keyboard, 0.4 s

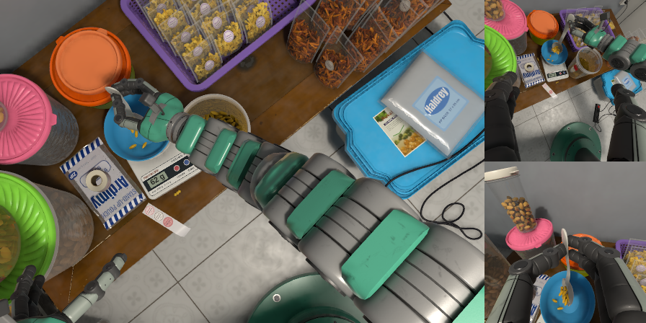R -243 790 209, -82 33 47, 52 9 85, 0, tips 0 -5 143, 12 8 147, -12 10 148. L -250 620 -97, 9 76 65, 94 -28 20, 126, tips 0 75 145, 12 -74 147, -12 -74 147. Camera 1117, 0 99 10, 100 0 0

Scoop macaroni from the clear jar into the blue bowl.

R> a16 f2 s42 i12 q8 l5 L> d1 w1
